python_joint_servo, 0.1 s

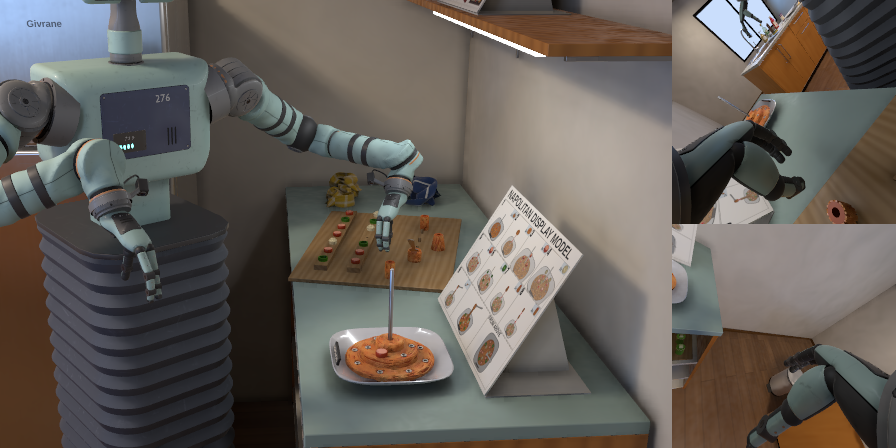R joints 38 56 -33 132 78 -115 100, 420 -203 250, 0 0 -100, 100 0 0, 81, tips 13 -10 103, 18 89 104, 3 90 105. L joints -27 54 24 100 123 -91 -49, 244 486 111, 1 -1 -100, -54 84 -2, 30, tips 13 -18 104, 18 -60 105, 3 -61 105. Torso joints 339. Base. Camera 1537 -735 752, -73 61 -32, 64 77 0
right.servo_j([0.661, 0.976, -0.572, 2.309, 1.361, -2.012, 1.744])
right.gripper.move(0.081)
right.move_thumb(0.013, -0.010, 0.103)
right.move_index(0.018, 0.089, 0.104)
right.move_middle(0.003, 0.090, 0.105)
left.servo_j([-0.466, 0.950, 0.420, 1.746, 2.154, -1.580, -0.849])
left.gripper.move(0.030)
left.move_thumb(0.013, -0.018, 0.104)
left.move_index(0.018, -0.060, 0.105)
left.move_middle(0.003, -0.061, 0.105)
torso.move(0.339)
base.move(0.000, 0.000, 0.000)

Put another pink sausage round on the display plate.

left.servo_j([-0.556, 0.967, 0.488, 1.663, 2.275, -1.693, -1.007])
left.move_index(0.018, -0.061, 0.105)
base.move(0.000, 0.000, -0.001)
